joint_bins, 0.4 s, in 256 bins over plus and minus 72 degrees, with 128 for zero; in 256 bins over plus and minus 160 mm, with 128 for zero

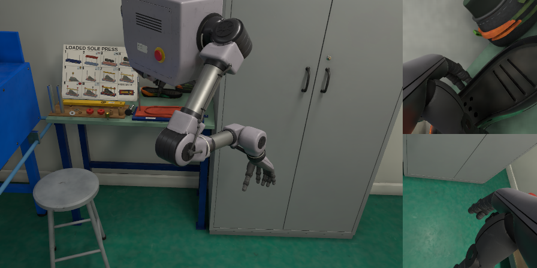R joints -50 6 130 0 -59 0, 142 -299 848, -28 -9 -96, 96 6 -29, 96, tips 15 -12 123, 26 105 124, 5 106 125, -16 106 122, -40 102 103. L joints 20 27 42 -12 -43 42, 470 640 808, -18 19 -97, -71 -70 0, 78, tips 15 -1 124, 25 -93 125, 5 -93 125, -11 -40 66, -27 -38 59. Torso joints 565. Base. Camera -769 -889 1691, 62 59 -51, 71 -71 4

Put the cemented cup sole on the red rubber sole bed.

128 128 128 128 128 128 255 128 128 128 128 128 128 128 128 128 128 128 128 128 128 128 128 128 128 128 128 128 164 128 123 128 127 133 128 128 133 128 128 128 128 128 128 128 128 128 128 128
